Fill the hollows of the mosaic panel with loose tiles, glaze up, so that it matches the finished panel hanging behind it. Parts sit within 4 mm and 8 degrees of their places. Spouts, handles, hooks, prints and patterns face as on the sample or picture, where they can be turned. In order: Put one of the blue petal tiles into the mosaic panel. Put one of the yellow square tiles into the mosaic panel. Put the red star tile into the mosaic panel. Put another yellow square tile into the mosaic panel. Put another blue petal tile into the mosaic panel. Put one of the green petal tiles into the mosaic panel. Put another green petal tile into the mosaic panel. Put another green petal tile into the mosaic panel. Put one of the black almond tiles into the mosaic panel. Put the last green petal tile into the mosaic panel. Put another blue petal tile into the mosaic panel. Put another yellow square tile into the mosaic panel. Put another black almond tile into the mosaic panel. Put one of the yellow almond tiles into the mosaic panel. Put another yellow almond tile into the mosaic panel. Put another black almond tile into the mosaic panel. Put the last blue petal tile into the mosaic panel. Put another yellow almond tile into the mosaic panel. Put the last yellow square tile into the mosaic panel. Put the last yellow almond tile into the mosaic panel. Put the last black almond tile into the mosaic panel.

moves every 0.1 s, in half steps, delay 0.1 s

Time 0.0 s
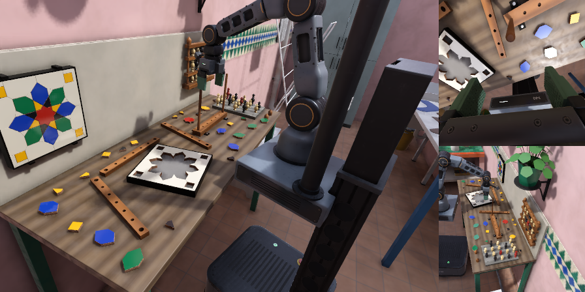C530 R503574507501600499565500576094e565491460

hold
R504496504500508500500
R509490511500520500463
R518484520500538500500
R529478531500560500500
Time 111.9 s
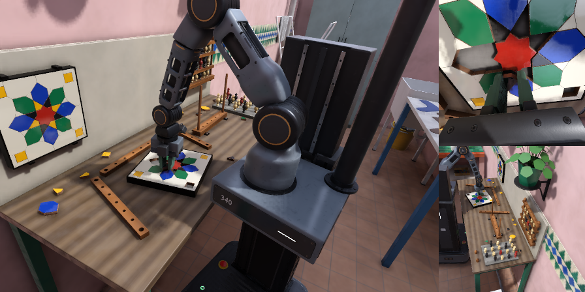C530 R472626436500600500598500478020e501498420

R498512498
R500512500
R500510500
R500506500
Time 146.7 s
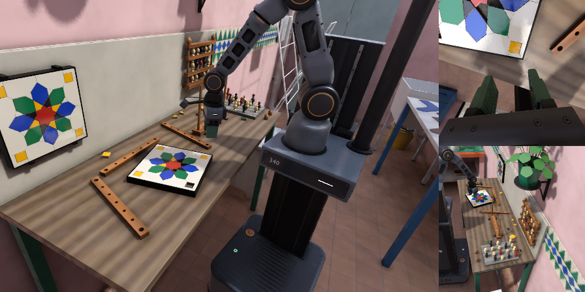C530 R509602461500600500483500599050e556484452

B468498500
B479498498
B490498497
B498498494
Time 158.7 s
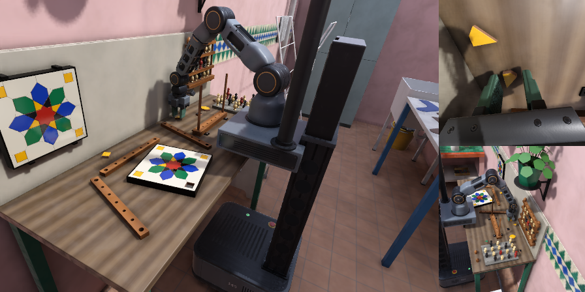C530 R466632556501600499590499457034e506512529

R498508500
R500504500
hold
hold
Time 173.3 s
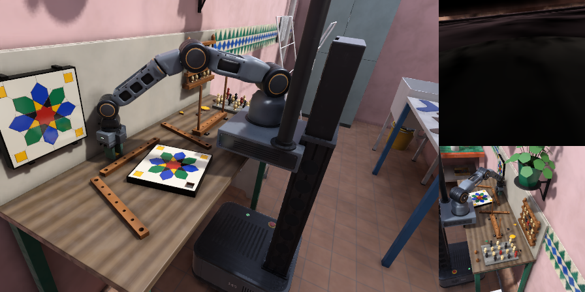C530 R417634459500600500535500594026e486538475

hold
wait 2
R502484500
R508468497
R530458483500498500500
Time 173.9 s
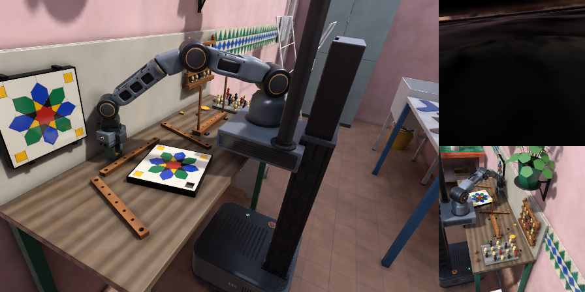C530 R418631459500600499535501594025e487535475

R553458469
R576464457502496498500
R593474448500494498500
R602488443500494500500
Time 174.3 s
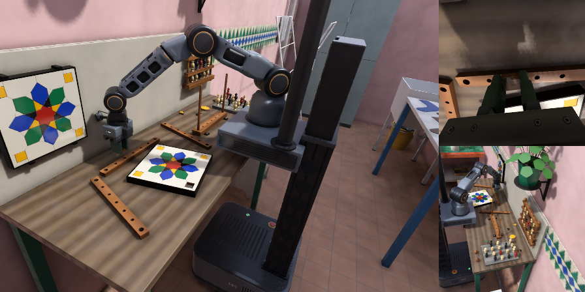C530 R428624453500600500533500594025e492523472

R604496443500496500500
R604500441500496498500
R604500441500494498500
R604500441500494498500
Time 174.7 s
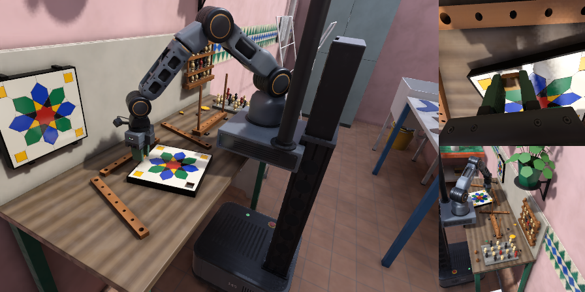C530 R453622439500600500529500596025e505509463

R604500441498494498500
R604502441498494500500
R604504443500496500500
R595508446500496498500
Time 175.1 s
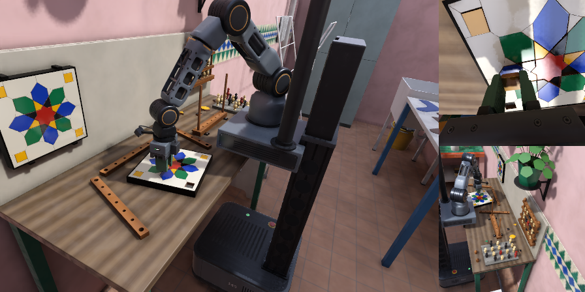C530 R473623428500600500525500597025e513504458

R583510453500496498500
R559514465498496500500
R538516479
R517510491
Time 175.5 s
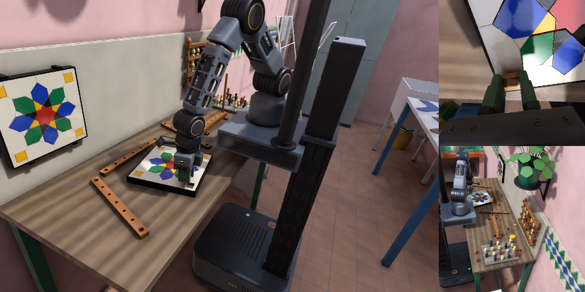C530 R492625418500600500522500597025e522503450

hold
hold
R498500500
hold
hold
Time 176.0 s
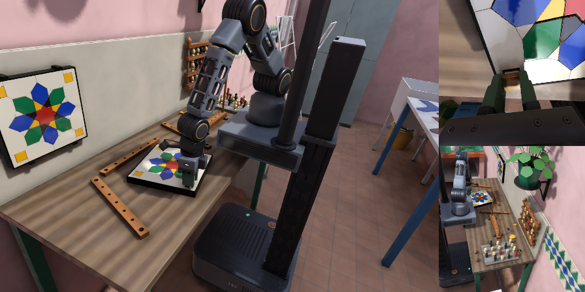C530 R493626418500600500522500597025e522503450

R500504502
R500510502
R500512502
R500510500
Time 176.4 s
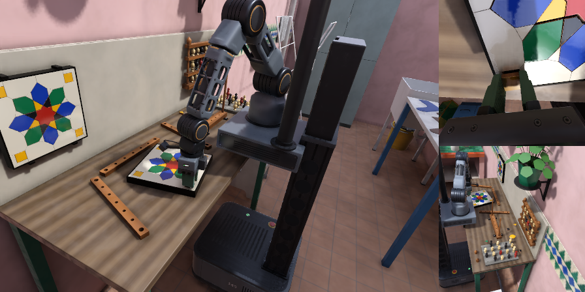C530 R493627418500600500522500597025e521504449

R502508500
R502506500
hold
hold
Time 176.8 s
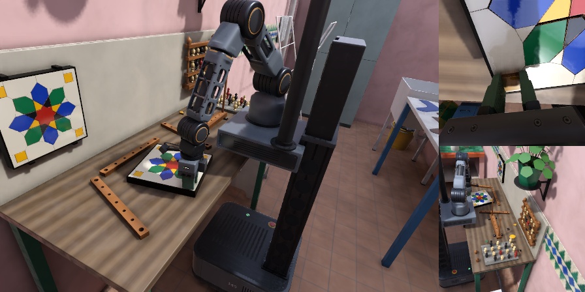C530 R493629418500600500522500597025e521505449

hold
R500500500500500500510
R500500500500500500508
hold
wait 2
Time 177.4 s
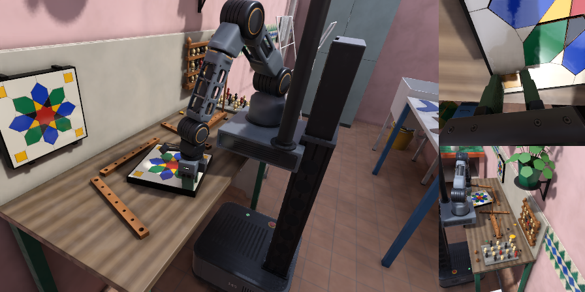C530 R493629418500600500522500597033e521505448

hold
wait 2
R489488511
R476476524502500500467
R452474546
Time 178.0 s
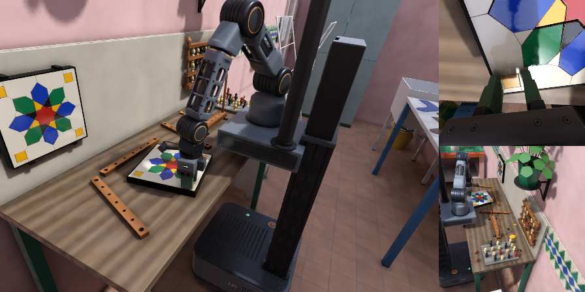C530 R491627419500600500522500597033e520505449

R430478566502498500500
R416480581506496501500
R412480590508496503500
R411480594510494503500
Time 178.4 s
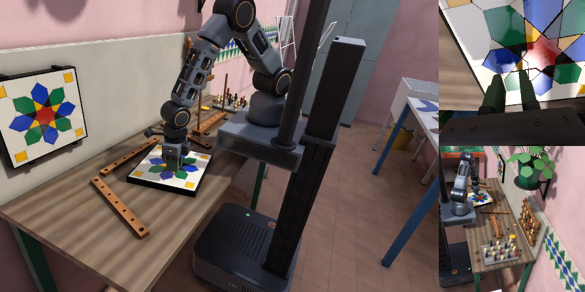C530 R474622436500600503520497598016e513502461

R413484597514492501500
R417492599516492501500
R423498601518490504500
R430500604520490504500
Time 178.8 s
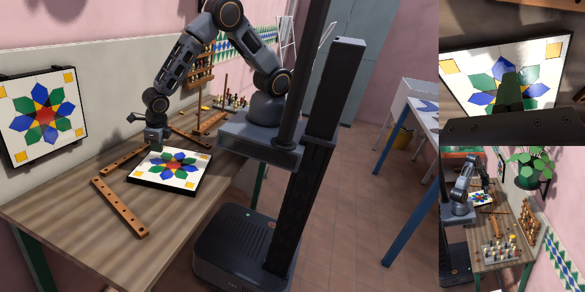C530 R458620454499599511515489598000e508503468

R438500607520490502500
R446498612522488502500
R454498614524486502500
R466498615524486502500
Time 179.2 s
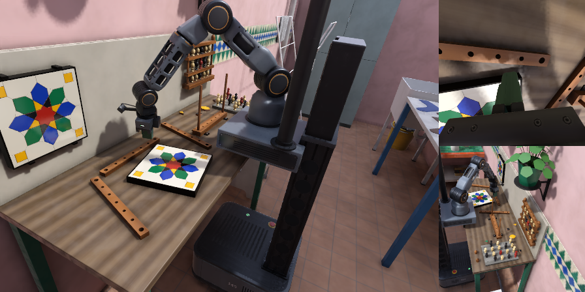C530 R445620478496597526507475597000e501507477

R477500618524488500500
R489500620524488500500
R499498620524488500500
R509498621524488500500
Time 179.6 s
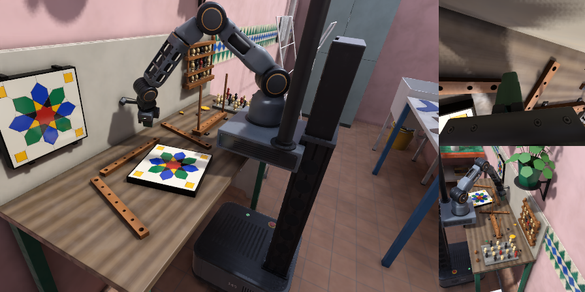C530 R441619506492590543497457590000e498509489

R517498620522488498500
R527498619520490498500
R535498620518492500500
R544502618516492499500
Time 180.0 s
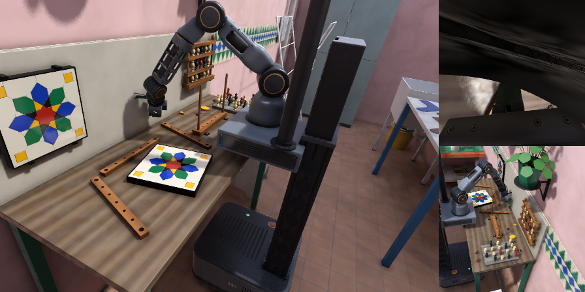C530 R445619529490584553491446584000e498508497

R550508617516494497500
R554510615514494497500
R556510613510496499500
R556510609506498499500
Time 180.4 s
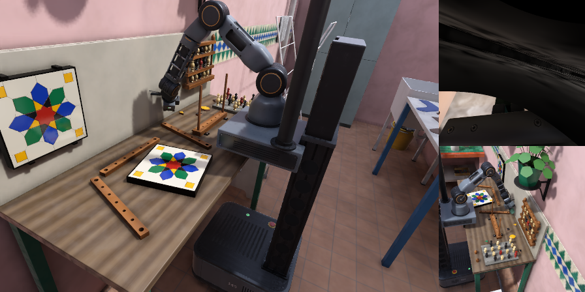C530 R457621558488578561486437577000e502508513

R552510597504498498500
R540506574504498500500
R526504547
R514502521
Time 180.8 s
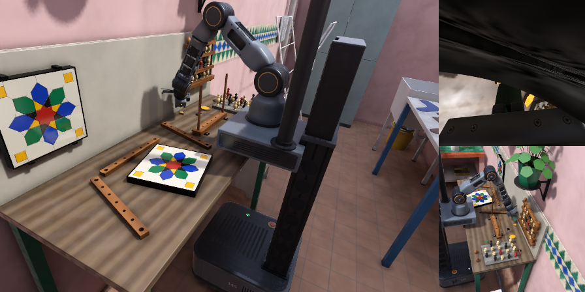C530 R465622573487577563485436575000e505509522

hold
R500500500
hold
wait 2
R501514506
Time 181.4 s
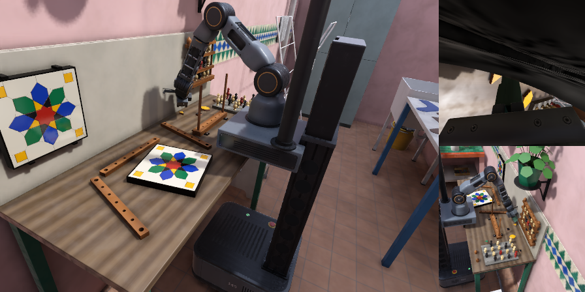C530 R466622575487577563485436575000e506509524

R505530512
R505538510
R503536506
R502528502
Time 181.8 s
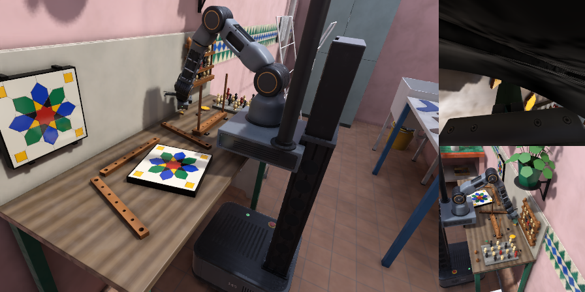C530 R467627577487577563485436575000e504513527

R500520500
R505510494
R509508487
R514508479
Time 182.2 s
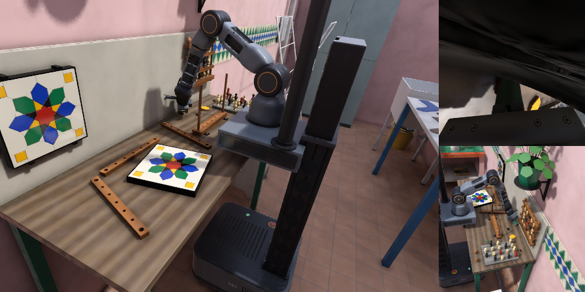C530 R467631577487576564485435575000e502516528

R516510477498500498500
R516510479
R516510481
R513510487
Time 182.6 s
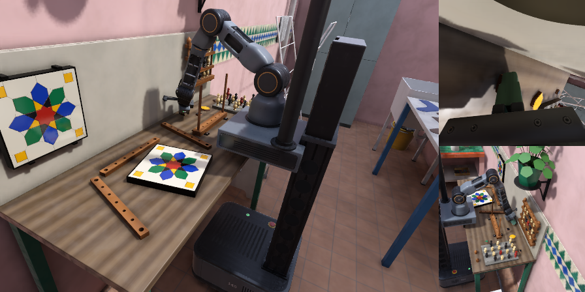C530 R470631573487576564485434574000e502514526

hold
hold
R504492496496502500500
R504476496494506501534
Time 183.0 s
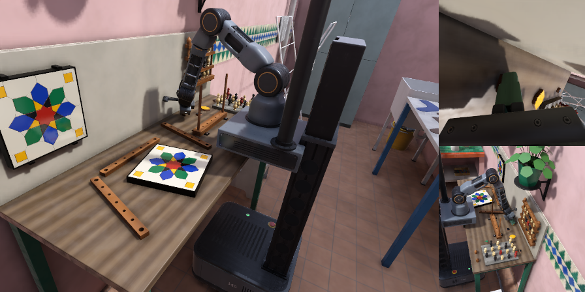C530 R470631572487576564485435574000e503513525

R502470498487514509500
R502480496480524516500
R502488496474536520500
R503492494468546523500
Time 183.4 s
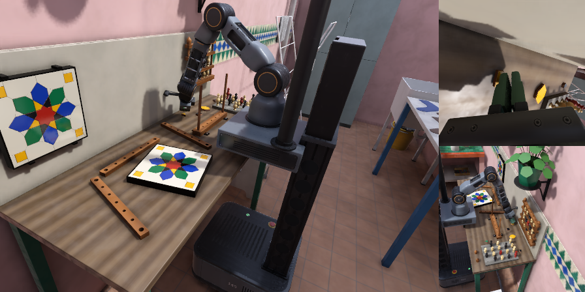C530 R471626571488580558497441581010e506509525

R503494494466550523500
R505496494466552521500
R505496494468554519500
R505494494469552515500
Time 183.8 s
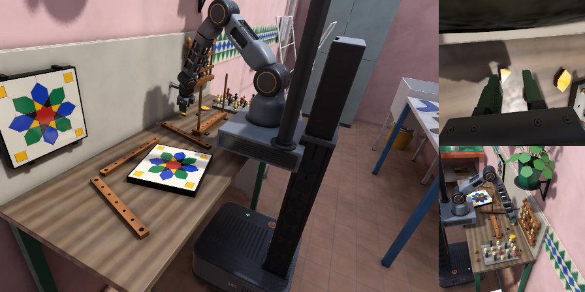C530 R472625570493591541536464586034e510506527

R505494494469556513500
R503494492465564511500
R503494490465566507500
R503494490465564505500
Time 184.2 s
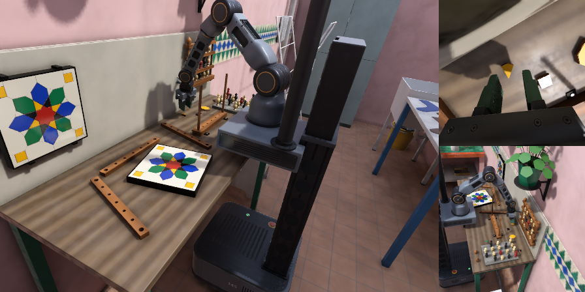C530 R473623569497598517577491563034e513506530

R503494492472552501500
R503496494482536500500
R502498496490522499500
hold
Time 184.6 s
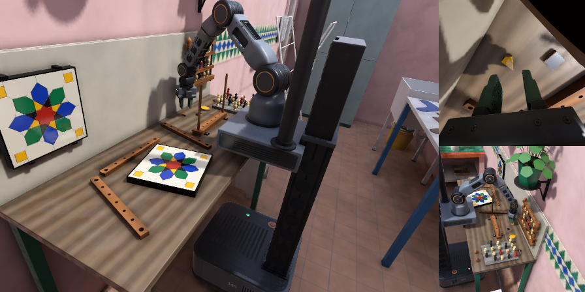C530 R473622567499600501593500536034e514507532

hold
hold
hold
R490520503500504500500
R483538507500506500500
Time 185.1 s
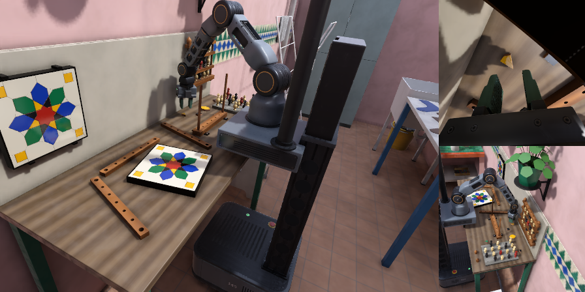C530 R473622567500600500595500532034e514507533

R488540505500504500500
R496530502
R500526500
R500524500500500500466
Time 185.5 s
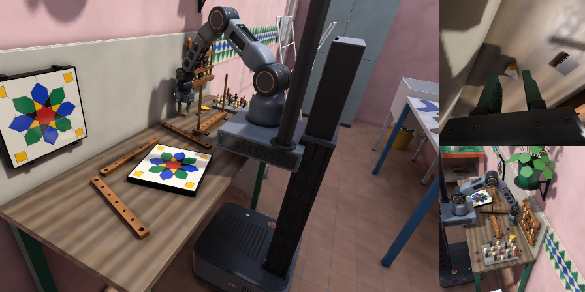C530 R471630568500600500596500530034e510513535

R500518500
R500510498
R500504500
hold
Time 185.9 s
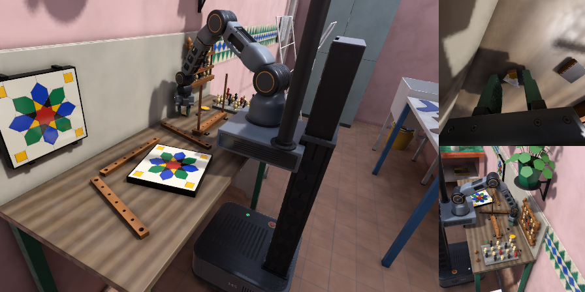C530 R471634568500600500596500530032e509515536

hold
hold
hold
hold
R501488486
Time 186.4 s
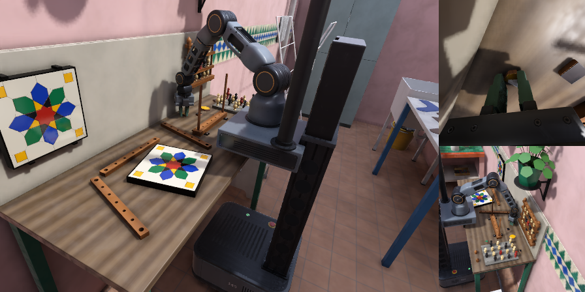C530 R471634568500600500596500530020e509515536

R503476468
R496468437
R486468412
R471474393
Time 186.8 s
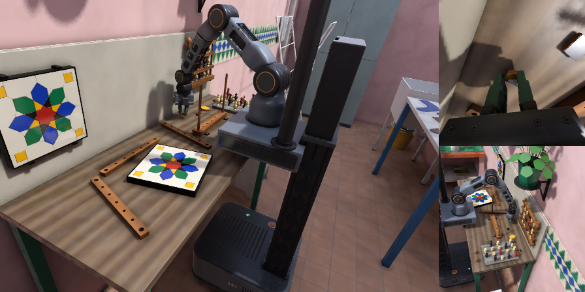C530 R470628555500600500596500530020e509508528

R460482384
R455486379
R459486380
R476482383
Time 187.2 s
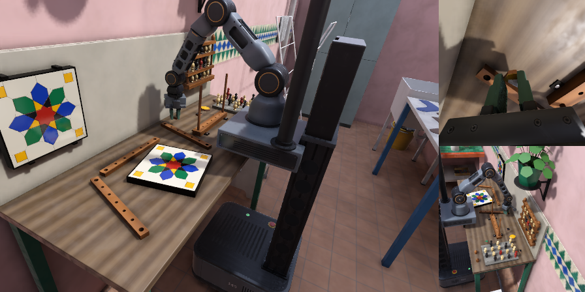C530 R462624530500600500596500530020e505504514

R500476386498496502500
R521474383498490502500
R533476382498486500500
R539486383498478500500
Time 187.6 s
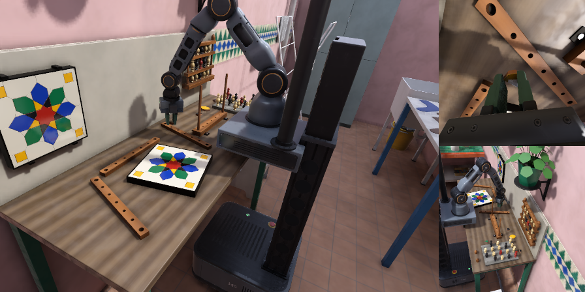C530 R464620508500600500594500534020e508499503

R541496383498472500500
R538500385498464500500
R536500387500458498500
R538502391500454500500
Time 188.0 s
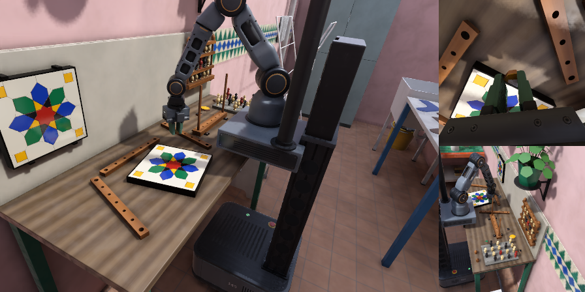C530 R473618484500600500584500555020e512494490

R538502393498450500500
R535508397498444500500
R533516401500442500500
R530524408500442500500
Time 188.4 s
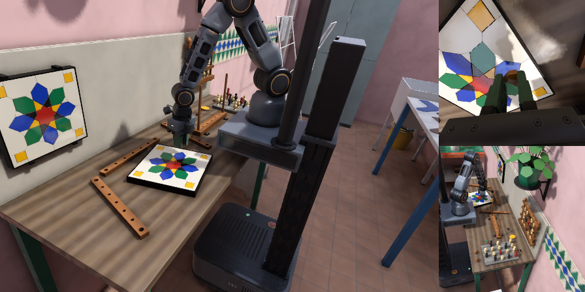C530 R481620462500600500557500582020e516494477

R527526420498446498500
R517526443498458498500
R509524467500474500500
R503514484500488500500
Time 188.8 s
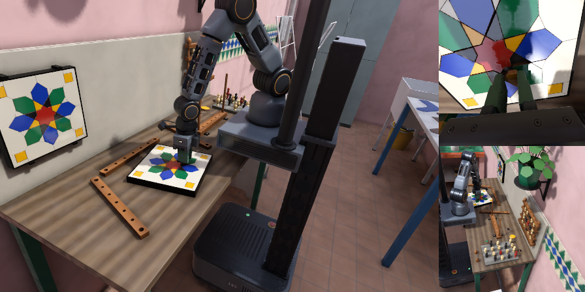C530 R486625447500600500526500597020e516497466

R501504494
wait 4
R500500502
hold
R500500502
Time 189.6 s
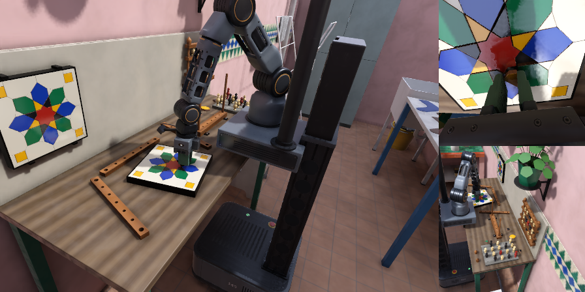C530 R486626446500600500523500597020e515499464

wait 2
R502506500500498500500
R504510498
R504512498
R502510500
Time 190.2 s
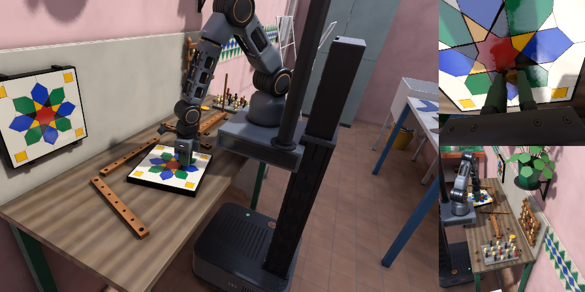C530 R487627446501600500522500598020e514500463

R500508500
R500506500
R500504500
hold
